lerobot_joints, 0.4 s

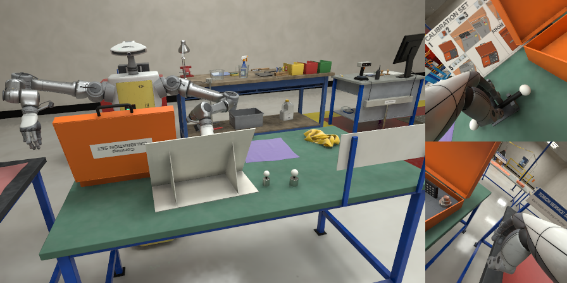R joints 37 104 -36 107 -90 51 -156, 539 -453 161, 0 0 -100, 100 0 0, 36, tips 14 25 134, 25 76 135, 6 77 135, -11 43 71. L joints 35 70 -42 122 43 -70 60, 621 339 33, 0 0 -100, -100 0 0, 8, tips 16 -38 134, 26 -62 135, 7 -62 135, -11 -43 71. Torso joints 630. Base. Camera 1903 123 630, -91 18 -38, 21 98 -5
{"right_j1.pos": 36.7, "right_j2.pos": 103.9, "right_j3.pos": -35.8, "right_j4.pos": 107.4, "right_j5.pos": -90.4, "right_j6.pos": 51.3, "right_j7.pos": -155.6, "right_grip.pos": 35, "right_thumb_x.pos": 14.3, "right_thumb_y.pos": 24.5, "right_thumb_z.pos": 134.0, "right_index_x.pos": 25.4, "right_index_y.pos": 76.5, "right_index_z.pos": 135.0, "right_middle_x.pos": 6.4, "right_middle_y.pos": 76.9, "right_middle_z.pos": 134.8, "right_ring_x.pos": -10.9, "right_ring_y.pos": 43.4, "right_ring_z.pos": 71.5, "left_j1.pos": 35.3, "left_j2.pos": 69.6, "left_j3.pos": -42.1, "left_j4.pos": 122.1, "left_j5.pos": 42.9, "left_j6.pos": -70.3, "left_j7.pos": 59.7, "left_grip.pos": 8, "left_thumb_x.pos": 16.5, "left_thumb_y.pos": -37.7, "left_thumb_z.pos": 133.8, "left_index_x.pos": 25.8, "left_index_y.pos": -61.9, "left_index_z.pos": 135.2, "left_middle_x.pos": 6.6, "left_middle_y.pos": -62.2, "left_middle_z.pos": 134.9, "left_ring_x.pos": -11.0, "left_ring_y.pos": -43.4, "left_ring_z.pos": 70.7, "t1.pos": 630.3, "forward.pos": 0.0, "left.pos": 0.0, "turn_left.pos": 0.0}

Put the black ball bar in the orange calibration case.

{"right_j1.pos": 36.6, "right_j2.pos": 104.0, "right_j3.pos": -35.8, "right_j4.pos": 107.5, "right_j5.pos": -90.3, "right_j6.pos": 51.2, "right_j7.pos": -155.6, "right_grip.pos": 35, "right_thumb_x.pos": 14.5, "right_thumb_y.pos": 25.1, "right_thumb_z.pos": 134.0, "right_index_x.pos": 25.4, "right_index_y.pos": 76.0, "right_index_z.pos": 135.0, "right_middle_x.pos": 6.4, "right_middle_y.pos": 76.9, "right_middle_z.pos": 134.8, "right_ring_x.pos": -10.9, "right_ring_y.pos": 42.9, "right_ring_z.pos": 71.1, "left_j1.pos": 36.7, "left_j2.pos": 70.6, "left_j3.pos": -41.2, "left_j4.pos": 123.0, "left_j5.pos": 45.1, "left_j6.pos": -71.6, "left_j7.pos": 59.5, "left_grip.pos": 0, "left_thumb_x.pos": 18.0, "left_thumb_y.pos": -56.2, "left_thumb_z.pos": 127.3, "left_index_x.pos": 23.9, "left_index_y.pos": -53.1, "left_index_z.pos": 131.5, "left_middle_x.pos": 6.6, "left_middle_y.pos": -52.6, "left_middle_z.pos": 131.1, "left_ring_x.pos": -11.0, "left_ring_y.pos": -43.5, "left_ring_z.pos": 65.5, "t1.pos": 630.4, "forward.pos": 0.1, "left.pos": -0.2, "turn_left.pos": 0.0}
